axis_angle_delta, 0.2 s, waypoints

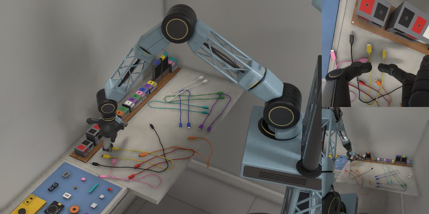R 768 27 897, 6 -14 -99, 5 -99 14, 14, tips 0 -21 157, 30 124 157, 0 17 158, -30 123 159. Base. Camera 116 1435 2290, 22 -76 -61, -96 -27 -2

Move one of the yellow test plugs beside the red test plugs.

position: -3.2 -5.2 -2.4; rotation: -0.29 0.16 0.94 2.6; gripper: 0.7; thumb: 0.0 0.2 0.0; index: 0.0 -0.1 0.0; middle: 0.0 -0.2 0.0; ring: 0.0 0.2 -0.1
base: 0.0 0.0 0.0
